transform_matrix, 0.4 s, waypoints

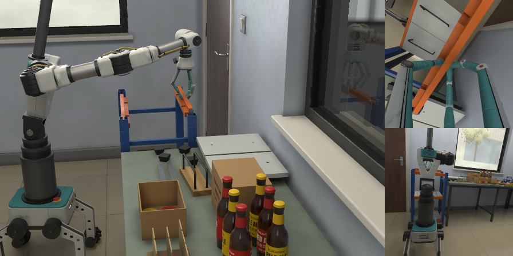R 752 25 910, 0 0 -100, 99 17 0, 9, tips 0 -19 197, 4 5 195, -5 5 195. Base. Camera 780 -2382 1620, 0 94 -34, 100 0 -1
matrix: -0.169 0.986 0.000 0.752 0.986 0.169 -0.001 0.025 -0.001 0.000 -1.000 0.910; gripper: 0.009; thumb: 0.000 -0.019 0.197; index: 0.004 0.005 0.195; middle: -0.005 0.005 0.195
base: 0.000 0.000 0.000

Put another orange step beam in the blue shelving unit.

matrix: -0.169 0.986 -0.006 0.750 0.986 0.169 -0.004 0.024 -0.003 -0.006 -1.000 0.877; gripper: 0.041; thumb: 0.000 0.024 0.175; index: -0.013 -0.026 0.179; middle: 0.011 -0.024 0.181
